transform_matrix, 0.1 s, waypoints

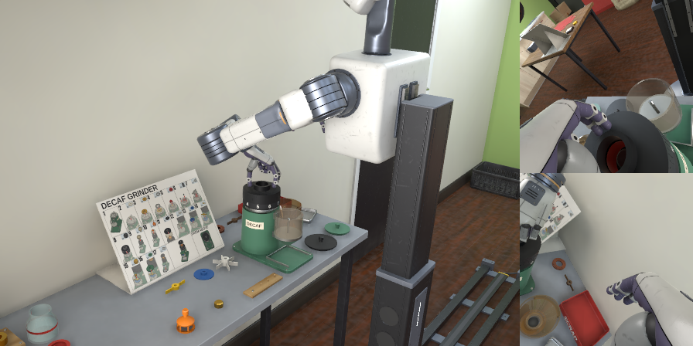R 450 -300 396, 0 0 -100, 87 50 0, 96, tips 15 -12 123, 21 106 124, 4 106 125, -13 107 122, -28 104 102. L 451 -28 255, 0 0 -100, 75 67 0, 68, tips 15 -5 124, 24 -88 125, 7 -88 126, -10 -41 66, -22 -39 59. Base. Camera -642 1353 961, 58 -73 -36, -77 -63 3
right matrix: -0.501 0.865 -0.001 0.450 0.865 0.501 0.002 -0.300 0.002 0.000 -1.000 0.396; gripper: 0.096; thumb: 0.015 -0.012 0.123; index: 0.021 0.106 0.124; middle: 0.004 0.106 0.125; ring: -0.013 0.107 0.122; little: -0.028 0.104 0.102
left matrix: -0.666 0.746 0.000 0.451 0.746 0.666 0.004 -0.028 0.003 0.003 -1.000 0.255; gripper: 0.068; thumb: 0.015 -0.005 0.124; index: 0.024 -0.088 0.125; middle: 0.007 -0.088 0.126; ring: -0.010 -0.041 0.066; little: -0.022 -0.039 0.059
base: 0.000 0.000 0.000

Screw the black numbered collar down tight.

right matrix: -0.501 0.865 0.008 0.451 0.865 0.501 -0.002 -0.300 -0.005 0.006 -1.000 0.396
left matrix: -0.879 0.476 0.000 0.450 0.476 0.879 0.000 -0.028 0.000 0.000 -1.000 0.255; gripper: 0.069; middle: 0.007 -0.089 0.126; ring: -0.010 -0.041 0.065; little: -0.021 -0.039 0.059
